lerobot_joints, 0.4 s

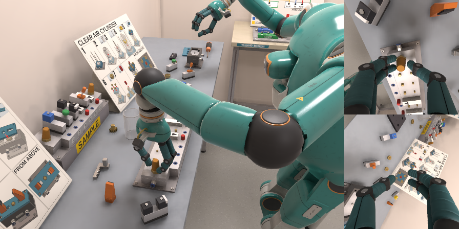R joints 17 67 24 116 92 -78 -21, 455 -355 1074, 59 48 -65, 41 51 75, 26, tips 0 -22 145, 12 21 147, -12 21 147. L joints 65 74 -52 99 -93 90 24, 465 337 914, -2 -1 -100, 97 -26 -2, 22, tips 0 20 145, 12 -19 146, -12 -19 146. Torso joints 473. Base. Camera 293 911 1438, 18 -83 -53, -98 -21 0
{"right_j1.pos": 16.6, "right_j2.pos": 67.0, "right_j3.pos": 24.5, "right_j4.pos": 116.3, "right_j5.pos": 91.7, "right_j6.pos": -77.9, "right_j7.pos": -20.6, "right_grip.pos": 20, "right_thumb_x.pos": 0.0, "right_thumb_y.pos": -21.6, "right_thumb_z.pos": 145.0, "right_index_x.pos": 11.5, "right_index_y.pos": 21.2, "right_index_z.pos": 146.8, "right_middle_x.pos": -11.5, "right_middle_y.pos": 21.0, "right_middle_z.pos": 146.7, "left_j1.pos": 65.1, "left_j2.pos": 73.8, "left_j3.pos": -52.1, "left_j4.pos": 99.4, "left_j5.pos": -93.2, "left_j6.pos": 89.9, "left_j7.pos": 24.1, "left_grip.pos": 17, "left_thumb_x.pos": 0.0, "left_thumb_y.pos": 20.1, "left_thumb_z.pos": 145.2, "left_index_x.pos": 11.5, "left_index_y.pos": -18.6, "left_index_z.pos": 146.5, "left_middle_x.pos": -11.5, "left_middle_y.pos": -18.5, "left_middle_z.pos": 146.4, "t1.pos": 473.2, "forward.pos": 0.0, "left.pos": 0.0, "turn_left.pos": 0.0}

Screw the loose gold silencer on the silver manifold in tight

{"right_j1.pos": 16.6, "right_j2.pos": 67.1, "right_j3.pos": 24.8, "right_j4.pos": 116.5, "right_j5.pos": 91.9, "right_j6.pos": -77.9, "right_j7.pos": -20.5, "right_grip.pos": 20, "right_thumb_x.pos": 0.0, "right_thumb_y.pos": -21.4, "right_thumb_z.pos": 145.0, "right_index_x.pos": 11.5, "right_index_y.pos": 21.2, "right_index_z.pos": 146.9, "right_middle_x.pos": -11.5, "right_middle_y.pos": 20.5, "right_middle_z.pos": 146.6, "left_j1.pos": 65.6, "left_j2.pos": 74.1, "left_j3.pos": -52.4, "left_j4.pos": 99.1, "left_j5.pos": -92.7, "left_j6.pos": 90.0, "left_j7.pos": 73.3, "left_grip.pos": 17, "left_thumb_x.pos": 0.0, "left_thumb_y.pos": 19.9, "left_thumb_z.pos": 145.2, "left_index_x.pos": 11.5, "left_index_y.pos": -18.0, "left_index_z.pos": 146.4, "left_middle_x.pos": -11.5, "left_middle_y.pos": -18.4, "left_middle_z.pos": 146.4, "t1.pos": 472.2, "forward.pos": 0.0, "left.pos": -0.1, "turn_left.pos": 0.0}
